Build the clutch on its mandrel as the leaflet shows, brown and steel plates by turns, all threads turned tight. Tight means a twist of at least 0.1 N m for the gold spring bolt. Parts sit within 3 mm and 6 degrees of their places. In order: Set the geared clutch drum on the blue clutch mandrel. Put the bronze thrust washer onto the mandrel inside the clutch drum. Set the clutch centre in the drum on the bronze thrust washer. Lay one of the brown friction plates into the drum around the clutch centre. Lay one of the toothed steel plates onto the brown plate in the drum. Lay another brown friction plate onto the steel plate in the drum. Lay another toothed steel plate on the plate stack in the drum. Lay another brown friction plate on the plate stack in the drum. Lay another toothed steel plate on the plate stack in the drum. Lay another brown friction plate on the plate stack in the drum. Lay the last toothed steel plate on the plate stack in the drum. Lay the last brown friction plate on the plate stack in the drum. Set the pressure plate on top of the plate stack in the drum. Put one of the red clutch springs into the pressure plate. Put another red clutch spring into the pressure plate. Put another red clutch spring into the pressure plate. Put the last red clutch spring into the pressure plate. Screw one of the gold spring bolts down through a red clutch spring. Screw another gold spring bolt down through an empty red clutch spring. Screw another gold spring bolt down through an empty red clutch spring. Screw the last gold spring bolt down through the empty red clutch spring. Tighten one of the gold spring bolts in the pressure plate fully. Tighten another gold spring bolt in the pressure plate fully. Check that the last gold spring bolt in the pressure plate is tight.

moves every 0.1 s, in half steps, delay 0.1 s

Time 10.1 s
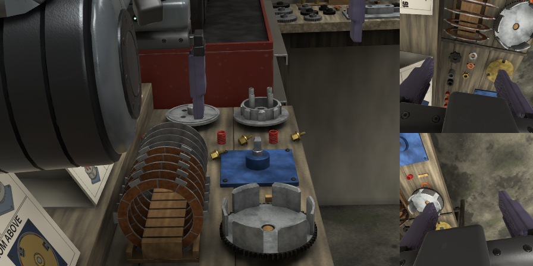C524 R563555449500600500600500496094e590519364 L484565411500600500600500496094e479523322

hold
B500499502
B501495507
B503489513
B504484520
B505479527
B506474534
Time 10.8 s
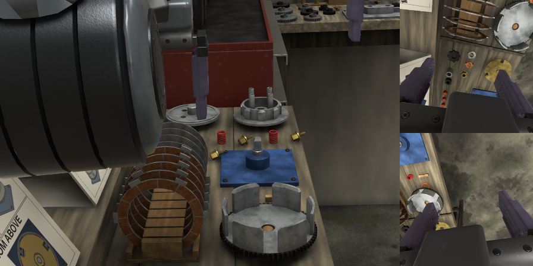C524 R563555451500600500600500499094e593519367 L485564410500600500600500499094e483523320

B508469539
B510465545
B511461551
B512457556
B513454560
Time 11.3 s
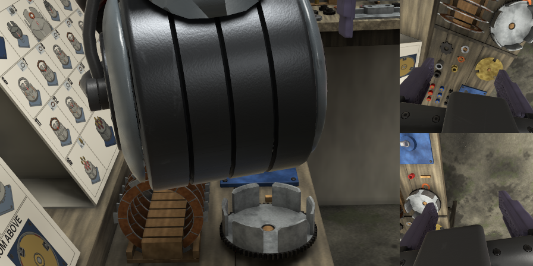C524 R560555458500600500599500516094e604519381 L490564405500600500599500516094e503523317

B514451565
B515447569
B516444572
B517442575
B518441578
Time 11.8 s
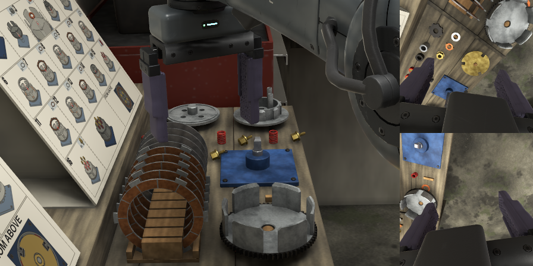C524 R555555469500600500592500540094e616519405 L500565400500600500592500540094e535523318

B518439580
B519438582
B519437582
B519437582
B519437582
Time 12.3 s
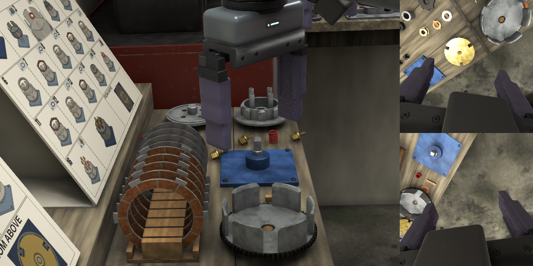C524 R544555479500600500575500566094e622519438 L513565397500600500575500566094e572523329

B519438582
B519439581
B518441578
B517442575
B516445572
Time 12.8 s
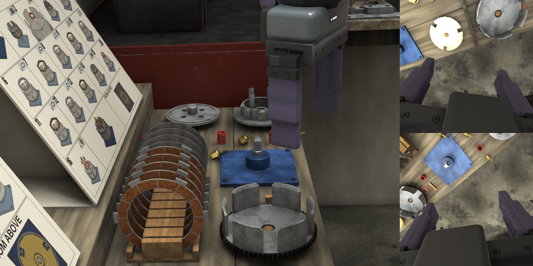C524 R530555486500600500550500586094e617519471 L527565398500600500550500586094e603523352

B515447569
B515450566
B514453561
B512457556
B510461552
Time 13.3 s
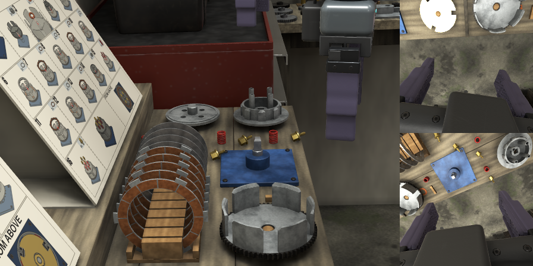C524 R518555488500600500526500597094e606519496 L537565403500600500526500597094e623523378

B509465547
B508469540
B507474533
B506479527
B504483521
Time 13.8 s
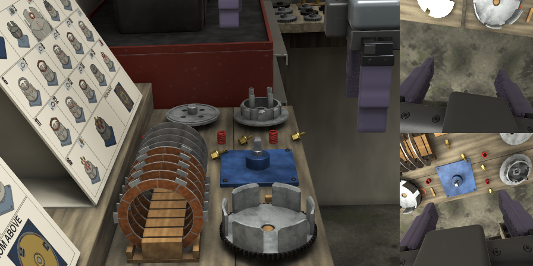C524 R509555488500600500509500600094e595519511 L543565407500600500509500600094e632523397

B502488515
B501494508
hold
hold
hold
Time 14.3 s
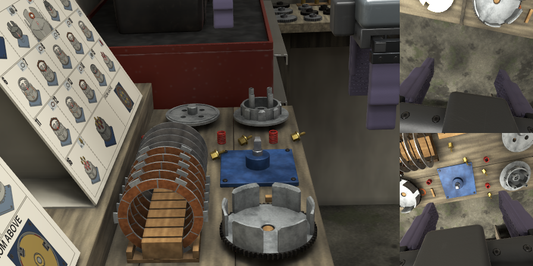C524 R507555488500600500504500600094e591519515 L545565408500600500504500600094e634523403

hold
R516526530500496500489 L472526502500508500486
R534554560500490500476 L444552506500518500470
R541564575500486500500 L437558509500522500500
R537560571500486500463 L442552506500524500460
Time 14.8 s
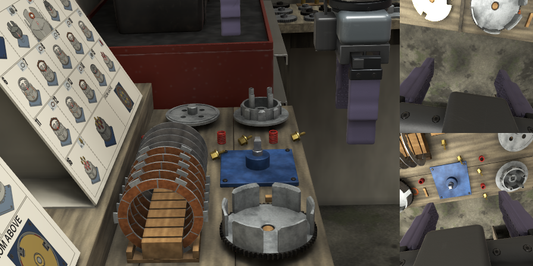C524 R511561494500600500501500600094e597521517 L539570409500600500511500599094e628524402

R538560570500486500500 L449546504500528500461
R540562570500484500460 L453544505499530502460
R540562570500484500473 L453544505499530502500
R538562570500486500483 L451546504500528500486
R537562571502488501500 L444550506502524501500
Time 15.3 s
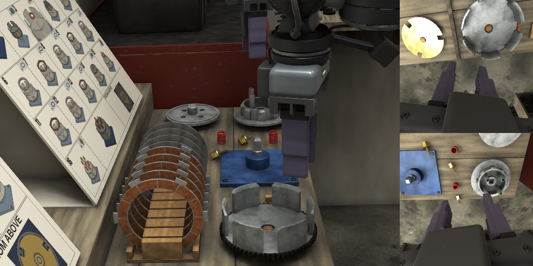C524 R521578514500600499486501599044e612524521 L524584410500600500537500593028e613525400

R535556565502490501500 L441554508502522501500
R522534540500494500500 L450556506500516500500
R507510512 L462552501499510502500
L482530499
hold
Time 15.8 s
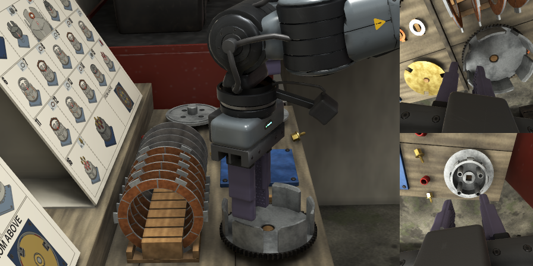C524 R528590527500600500479500598040e618525522 L511597412501600500552500585025e596523396

hold
L500500500
hold
L500500500
L500508500
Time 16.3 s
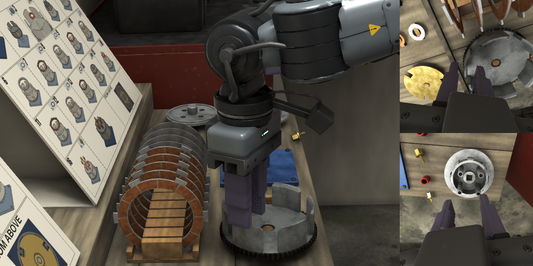C524 R528590527500600500479500598040e618525522 L510600412500600500553500585025e595522396

L500524500500502500500
L499536502
L499540502
L502532501
hold
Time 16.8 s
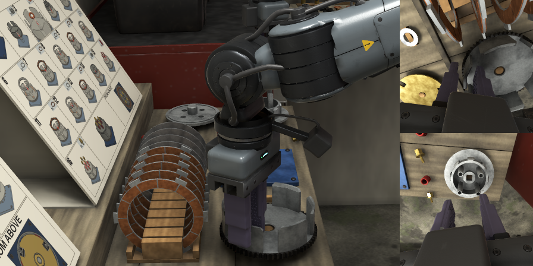C524 R528589527500600500479500598040e618525522 L510608412500600500554500584025e593522395

hold
L499500502500500500474
L500500500
hold
hold
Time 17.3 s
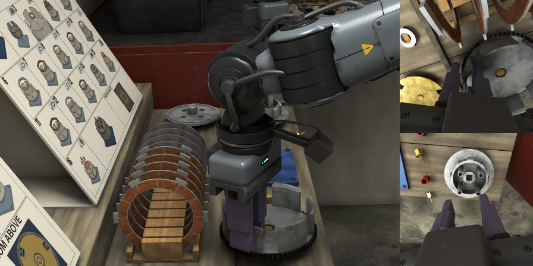C524 R528590527500600500479500598040e618525522 L510609412500600500554500584014e592522395

hold
hold
L501496502
L501470511
L498442520
L498430541
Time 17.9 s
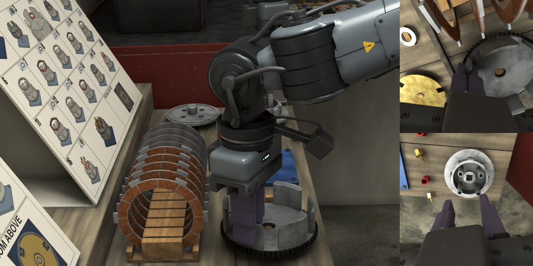C524 R529590527500600500479500598040e618525522 L510606413500600499554501584006e593522395

L500430565
L501436582
L501448590
L499466596501502498500
L499486602
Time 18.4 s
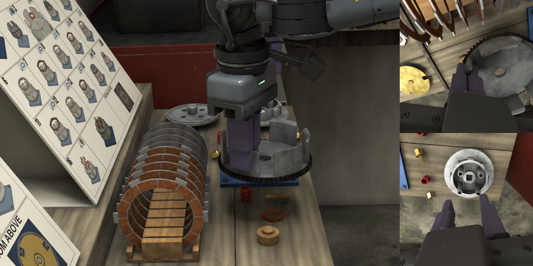C524 R529590527500600500479500598040e618525522 L510590428500600499554501584006e595522402

L502506605
L503520603
L501528596502502501500
L500530585
L501518552
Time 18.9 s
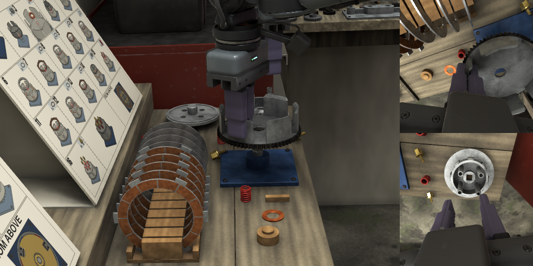C524 R529590527500600500479500598040e618525522 L511592459500600498555502583006e586518412

hold
hold
L501498498502500499500
hold
L499500502502500499500
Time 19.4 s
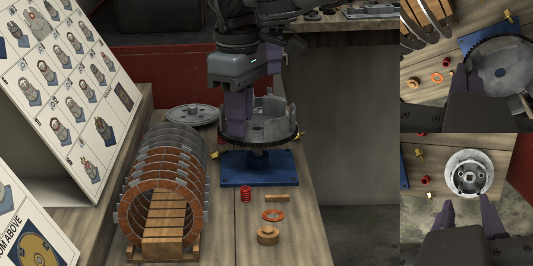C524 R529590527500600500479500598040e618525522 L511595465500600499555501583006e583517416

L499508502
L499516502502498499500
L499520502
L499520502
L499520502502500499500
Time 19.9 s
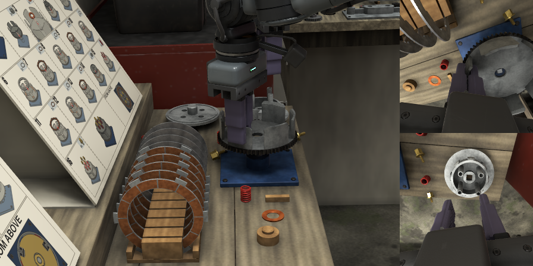C524 R529590527500600500479500598040e618525522 L511598465500600500555500584006e582516417

L500522500
L500522500
L500522500500500500514
L500512500
hold
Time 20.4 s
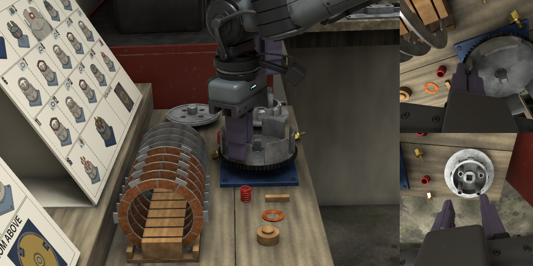C524 R529590527500600500479500598040e618525522 L511605465500600500554500584006e580514419

L500502500
hold
hold
hold
hold
L500470500
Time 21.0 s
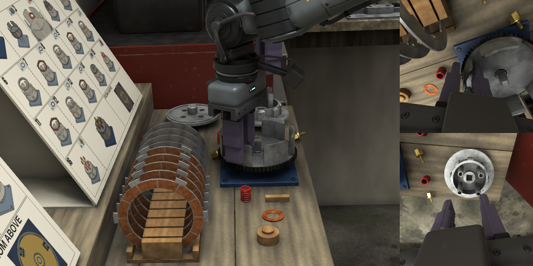C524 R528590527500600500479500598040e618525522 L511605465500600500554500584020e579514419

L502442494500498500506
L510448472500486500500
L522468448500472500513
L526486439500464500500
L524496440500462500506
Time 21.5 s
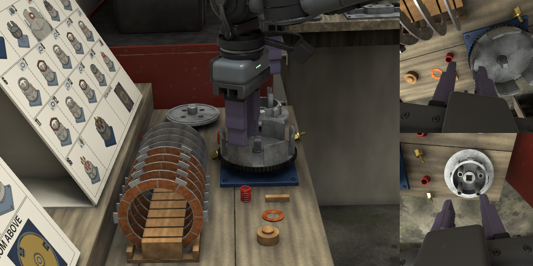C524 R528590527500600500479500598040e618525522 L513595460500600501545499589033e588519413

L523502442498462499500
L522508446498464499503
L519530451500470500500
L516554459500476500500
L511572470500484500500
